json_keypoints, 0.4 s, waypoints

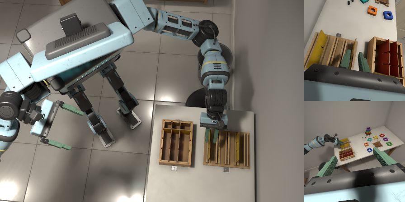R 374 -190 505, 67 53 -52, 63 -78 2, 110. L 611 245 105, 47 -44 -76, -68 -74 1, 24. Base. Camera 812 -127 1533, -33 18 -93, 59 80 -5
{"right": {"points": [294.0, -253.7, 567.7, 333.2, -139.9, 503.5, 415.0, -240.9, 506.0]}, "left": {"points": [554.0, 298.2, 196.9, 595.7, 228.7, 105.7, 625.4, 261.1, 105.2]}, "base": [0.0, 0.0, 0.000]}

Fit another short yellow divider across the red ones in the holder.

{"right": {"points": [294.1, -253.7, 567.7, 333.4, -139.9, 503.4, 415.2, -240.9, 505.9]}, "left": {"points": [554.8, 296.7, 165.0, 597.7, 228.2, 73.6, 627.1, 260.8, 73.5]}}
